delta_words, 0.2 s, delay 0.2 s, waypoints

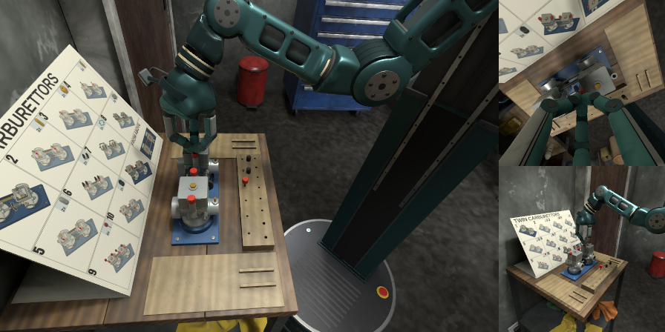R -84 368 407, 0 100 0, 83 0 56, 0, tips 0 -6 153, 6 3 152, -5 3 152. Base. Camera 520, 5 72 69, 100 -8 0

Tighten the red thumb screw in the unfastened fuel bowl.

R right 1 up 2 away 1 ccw 56 open 26t500523485i474485480m526485479 B500500500
